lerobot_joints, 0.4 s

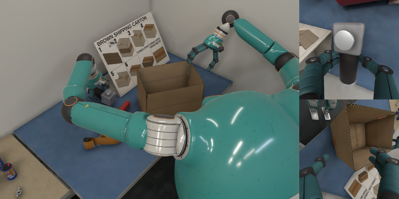R joints 69 45 -32 88 96 -95 -34, 494 -101 1029, -8 53 -85, 10 85 52, 100, tips 0 -59 145, 12 58 147, -12 58 147. L joints 64 62 -51 69 86 -75 -30, 586 359 886, 18 -18 -97, -66 71 -26, 42, tips 0 30 145, 12 -29 146, -12 -29 146. Torso joints 481. Base. Camera -433 412 1786, 70 -20 -69, -28 -96 0
{"right_j1.pos": 68.6, "right_j2.pos": 45.5, "right_j3.pos": -31.9, "right_j4.pos": 88.2, "right_j5.pos": 96.3, "right_j6.pos": -95.0, "right_j7.pos": -33.7, "right_grip.pos": 79, "right_thumb_x.pos": 0.0, "right_thumb_y.pos": -58.9, "right_thumb_z.pos": 145.2, "right_index_x.pos": 11.5, "right_index_y.pos": 58.3, "right_index_z.pos": 146.8, "right_middle_x.pos": -11.5, "right_middle_y.pos": 58.3, "right_middle_z.pos": 146.8, "left_j1.pos": 64.3, "left_j2.pos": 61.8, "left_j3.pos": -51.1, "left_j4.pos": 69.0, "left_j5.pos": 86.5, "left_j6.pos": -74.8, "left_j7.pos": -30.0, "left_grip.pos": 33, "left_thumb_x.pos": 0.0, "left_thumb_y.pos": 30.0, "left_thumb_z.pos": 145.1, "left_index_x.pos": 11.5, "left_index_y.pos": -29.2, "left_index_z.pos": 146.4, "left_middle_x.pos": -11.5, "left_middle_y.pos": -29.1, "left_middle_z.pos": 146.2, "t1.pos": 481.4, "forward.pos": 0.0, "left.pos": 0.0, "turn_left.pos": 0.0}

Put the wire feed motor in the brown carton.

{"right_j1.pos": 68.3, "right_j2.pos": 45.5, "right_j3.pos": -31.9, "right_j4.pos": 88.2, "right_j5.pos": 96.4, "right_j6.pos": -94.9, "right_j7.pos": -33.8, "right_grip.pos": 80, "right_thumb_x.pos": 0.0, "right_thumb_y.pos": -59.1, "right_thumb_z.pos": 145.1, "right_index_x.pos": 11.5, "right_index_y.pos": 57.7, "right_index_z.pos": 146.6, "right_middle_x.pos": -11.5, "right_middle_y.pos": 57.7, "right_middle_z.pos": 146.5, "left_j1.pos": 70.0, "left_j2.pos": 68.9, "left_j3.pos": -49.0, "left_j4.pos": 82.2, "left_j5.pos": 88.9, "left_j6.pos": -83.4, "left_j7.pos": -14.6, "left_grip.pos": 22, "left_thumb_x.pos": 0.0, "left_thumb_y.pos": 1.6, "left_thumb_z.pos": 134.3, "left_index_x.pos": 11.5, "left_index_y.pos": -8.3, "left_index_z.pos": 140.3, "left_middle_x.pos": -11.5, "left_middle_y.pos": -7.4, "left_middle_z.pos": 140.1, "t1.pos": 481.8, "forward.pos": -0.1, "left.pos": 0.1, "turn_left.pos": 0.0}
